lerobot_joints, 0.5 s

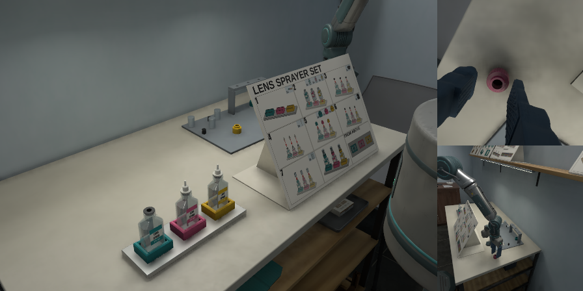R joints 36 66 78 0 36 -52, 548 -378 44, 0 0 -100, -26 97 0, 39. Torso joints 321. Base. Camera 3 714 532, 61 -63 -48, -72 -70 -1
{"j1.pos": 36.3, "j2.pos": 66.1, "j3.pos": 78.2, "j4.pos": 0.3, "j5.pos": 35.6, "j6.pos": -51.6, "grip.pos": 43, "t1.pos": 321.5, "forward.pos": 0.0, "left.pos": 0.0, "turn_left.pos": 0.0}

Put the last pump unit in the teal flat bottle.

{"j1.pos": 30.1, "j2.pos": 72.0, "j3.pos": 59.1, "j4.pos": -1.9, "j5.pos": 55.2, "j6.pos": -81.5, "grip.pos": 19, "t1.pos": 321.5, "forward.pos": 0.2, "left.pos": 0.0, "turn_left.pos": 0.0}
